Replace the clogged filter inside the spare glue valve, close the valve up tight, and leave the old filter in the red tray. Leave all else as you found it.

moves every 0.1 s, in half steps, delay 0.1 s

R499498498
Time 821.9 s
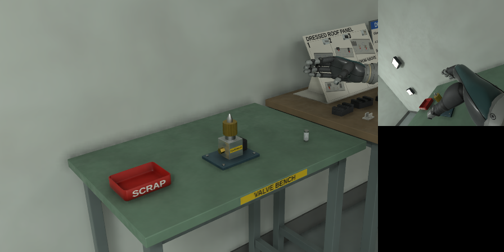C521 R593588563414510449449471581096t515488623i521606624m504606625r487607622l472604602e690654536

R499496496
R501486496e502486499
R501470496e501470497
R501456497e500458500
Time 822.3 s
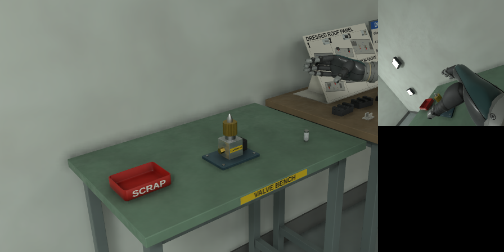C521 R593584563414510449449471581096t515488623i521606624m504606625r487607622l472604602e690651536

R499448498e499454509
R499448498e500454508
R499454496e501456502
R501454496e500458500
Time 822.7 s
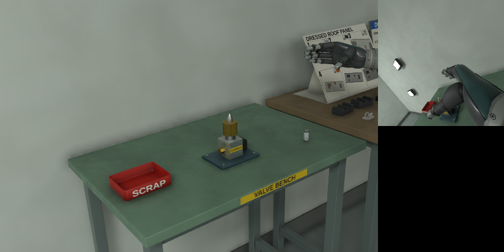C521 R593574563414510449449471581096t515488623i521606624m504606625r487607622l472604602e690641537

R501456496e500458500
R501458497e502458499
R499460498e501460497
R499460498e501460497
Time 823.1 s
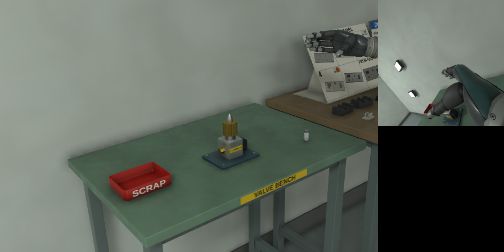C521 R593566563414510449449471581096t515488623i521606624m504606625r487607622l472604602e690635538

R499460496e501460496
R501458496e501458497
R501462496e503460495
R501472496e504464486
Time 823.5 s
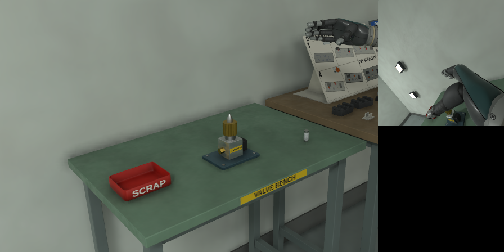C521 R593557563414510449449471581096t515488623i521606624m504606625r487607622l472604602e690626537

Re503480489
hold
R499498498
hold
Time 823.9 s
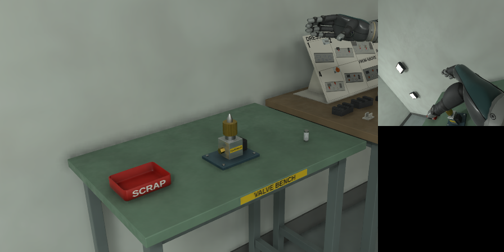C521 R593555563414510449449471581096t515488623i521606624m504606625r487607622l472604602e690621535

hold
hold
R498498494
R496498493500498500500
R488498489497494499500
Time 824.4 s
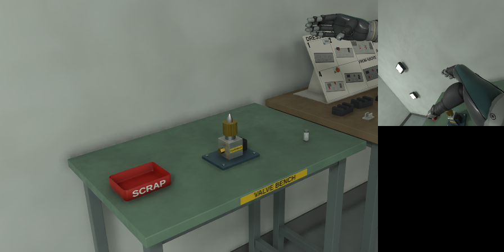C521 R593555563414510449449471581096t515488623i521606624m504606625r487607622l472604602e690621536

R480498483497490497500e484498516
R474498477496486495500e476498518
R468498472496484495500e472496524
R465498467496482493500e470494530
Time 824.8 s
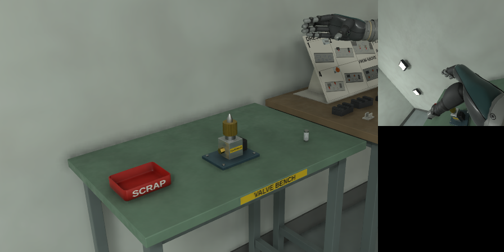C521 R589555560418510443443474578096t515488623i521606624m504606625r487607622l472604602e687621539

R460496460495478491500e463492537
R458496454496476489500e458488540
R455500449497474484500e456484545
R455502445498474482500e452480549
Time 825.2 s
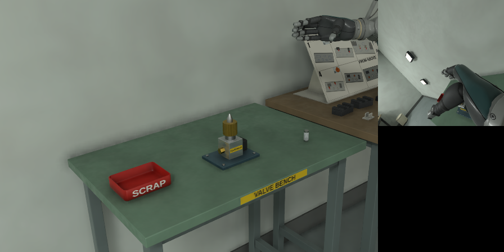C521 R580555550431513429428482567096t515488623i521606624m504606625r487607622l472604602e676618548

R456502440500472479500e450474549
R457506438503472476500e449466552
R459510437506474471500e448460554
R462516441508476466500
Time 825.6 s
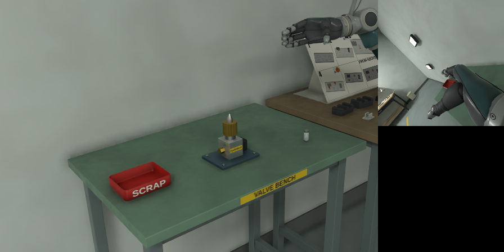C521 R572556539447522418415493553096t515488623i521606624m504606625r487607622l472604602e668614556

R468522445511478463500
R474528451515482462500e452442555
R479532460518486459500e457434556
R485536471522492455500e458426553
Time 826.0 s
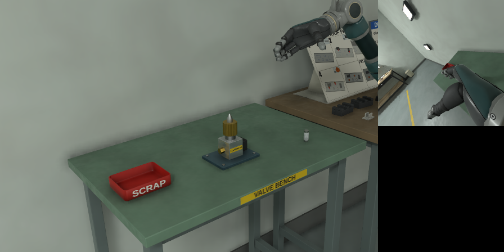C521 R566561528469539413409513538096t515488623i521606624m504606625r487607622l472604602e656603568

R489540485525498454500e463422547
R492542496527504452500e468418546
R497544503525512452500e472418538
R499546509523518453500e477422532
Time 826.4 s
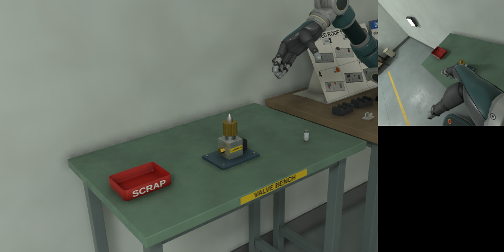C521 R563572525491562422418540542096t515488623i521606624m504606625r487607622l472604602e646583580

R501546516522524455500e479426526
R503544518520530458500e479426521
R507542515519532460500e480428517
R509538514520534462500e479430513
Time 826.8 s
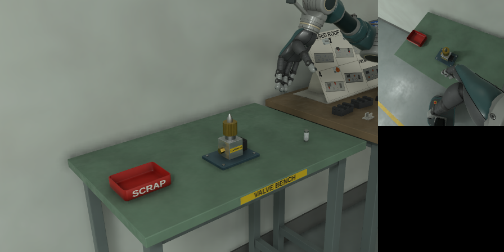C521 R564582528499573432440554559096t515488623i521606624m504606625r487607622l472604602e643571584

R510536520521538466500e482432510
R513534529522540470500e490434509
R519532540525540473500e494436506
R521526548526542475500e495438504
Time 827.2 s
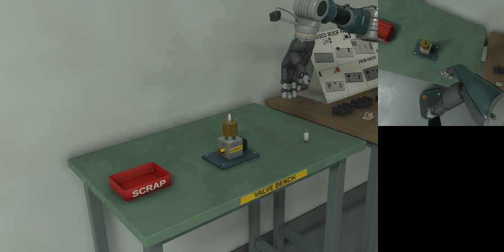C521 R566590534501582443474555579096t515488623i521606624m504606625r487607622l472604602e639557586

R523520554527542479500e497442503
R526514557530542482500
R527508559529540485500
R529506558527540487500e503438497
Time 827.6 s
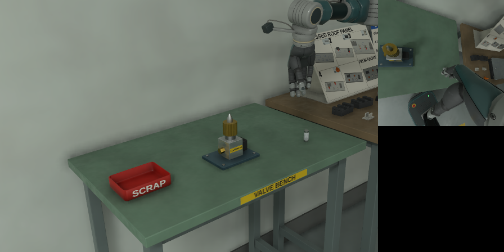C521 R571595546500592460509540591096t515488623i521606624m504606625r487607622l472604602e638546587

R529502558528538489500e505424496
R528494556527534492500e507440496
R528494550525532492500e508464498
R527492546523528495500e507466496
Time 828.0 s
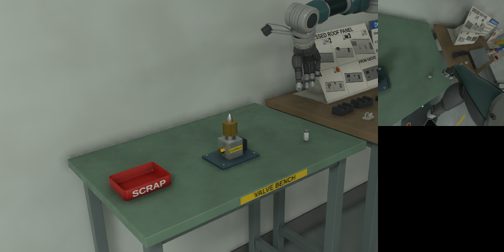C521 R577596560499598479537520591096t515488623i521606624m504606625r487607622l472604602e639534586

R525492540520524496500e507470496
R522490535518522497500e505476496
R519490528516518497500e506484498
R515492520511514496500e506484498
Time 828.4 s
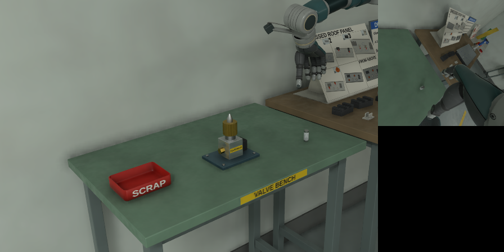C521 R582595570499600493554506584096t515488623i521606624m504606625r487607622l472604602e641527585

R513494515508510498500e506486498
R506496506504506499500
hold
hold
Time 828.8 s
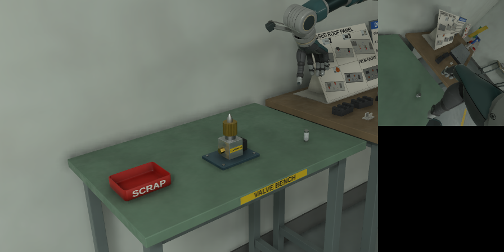C521 R584594575500600499561501580096t515488623i521606624m504606625r487607622l472604602e642525585

hold
hold
R503498495
hold
R501498496
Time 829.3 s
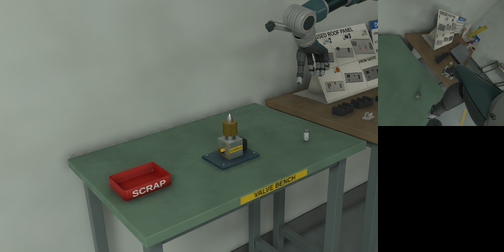C521 R584594574500600499561500580096t515488623i521606624m504606625r487607622l472604602e642525585

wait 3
B502502500
B507508500
B514517500
R496500495502500499500 B523527500
